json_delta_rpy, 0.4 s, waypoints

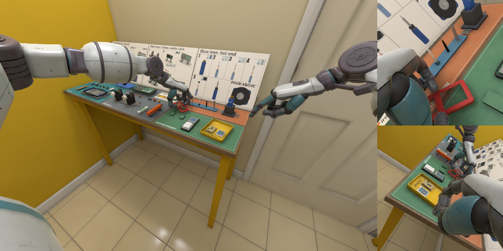R 794 35 103, -1 11 -99, -9 99 11, 0, tips 44 96 117, 40 136 150, 7 50 80. L 804 483 15, -2 -7 -100, -90 43 -1, 24, tips 24 -27 133, 26 -89 135, 9 -54 85. Camera 248 49 399, 67 45 -59, 56 -83 0

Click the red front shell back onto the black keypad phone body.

{"right": {"position": {"x": -0.2, "y": -0.2, "z": 0.3}, "thumb": {"thumb_x": 0.1, "thumb_y": 0.0, "thumb_z": 0.4}, "index": {"index_x": 0.3, "index_y": -0.6, "index_z": 0.4}, "middle": {"middle_x": 0.0, "middle_y": 0.0, "middle_z": 0.1}}, "left": {"position": {"x": -18.1, "y": -26.6, "z": 26.0}, "rotation": {"roll": 0.1, "pitch": -0.2, "yaw": -11.8}, "grip": 0.08, "thumb": {"thumb_x": 0.8, "thumb_y": -9.6, "thumb_z": -3.0}, "index": {"index_x": 1.4, "index_y": 10.0, "index_z": -3.3}, "middle": {"middle_x": 0.0, "middle_y": 0.0, "middle_z": -5.2}}}
